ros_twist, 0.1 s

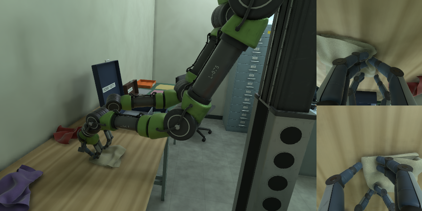R 632 -55 845, 0 4 -100, -100 -1 0, 32, tips 0 -25 146, 12 24 147, -12 24 147. L 624 36 844, 0 -30 -95, 100 0 0, 0, tips 0 6 144, 12 -9 143, -12 -7 145. Base. Camera 209 767 1356, 16 -94 -31, -98 -18 5

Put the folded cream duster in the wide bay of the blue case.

right_twist: {linear: {x: 0.000, y: 0.000, z: -0.006}, angular: {x: 0.00, y: 0.00, z: 0.00}}
right_gripper: {position: 0.032}
right_thumb: {thumb_x: 0.000, thumb_y: 0.000, thumb_z: 0.000}
right_index: {index_x: 0.000, index_y: 0.000, index_z: 0.000}
right_middle: {middle_x: 0.000, middle_y: 0.000, middle_z: 0.000}
left_twist: {linear: {x: 0.000, y: 0.000, z: 0.000}, angular: {x: 0.00, y: 0.00, z: 0.00}}
left_gripper: {position: 0.000}
left_thumb: {thumb_x: 0.000, thumb_y: 0.000, thumb_z: 0.000}
left_index: {index_x: 0.000, index_y: 0.000, index_z: 0.000}
left_middle: {middle_x: 0.000, middle_y: 0.000, middle_z: 0.000}
cmd_vel: {linear: {x: 0.000, y: 0.000}, angular: {z: 0.00}}
